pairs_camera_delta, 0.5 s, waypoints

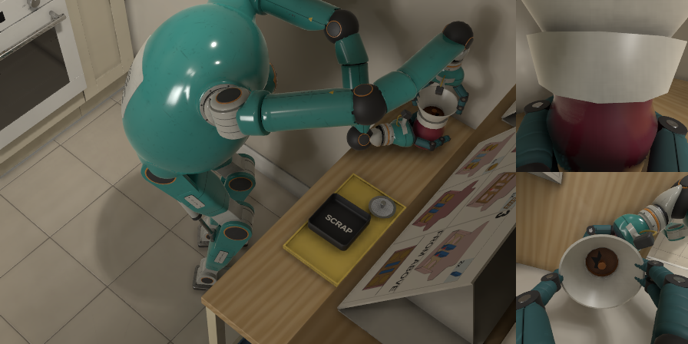R 473 -181 1866, -1 61 80, -94 -28 20, 97, tips 0 -61 145, 12 53 146, -12 54 146. L 506 -121 1958, 98 -12 18, 20 78 -59, 50, tips 0 38 144, 12 -29 145, -12 -29 145. Base. Camera 1516, 2 -61 -80

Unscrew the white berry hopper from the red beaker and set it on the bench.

R: position x=+0 y=-2 z=-1 rotation rx=+1.0 ry=-38.1 rz=-50.0 grip=-15 thumb thumb_x=+0 thumb_y=+29 thumb_z=+0 index index_x=+0 index_y=-21 index_z=+0 middle middle_x=+0 middle_y=-20 middle_z=+0 | L: position x=+1 y=+3 z=-1 rotation rx=+0.2 ry=+3.3 rz=+4.6 grip=-15 thumb thumb_x=+0 thumb_y=-22 thumb_z=-4 index index_x=+0 index_y=+15 index_z=-3 middle middle_x=+0 middle_y=+16 middle_z=-4 | base forward=+0 left=+0 turn_left=+0.0
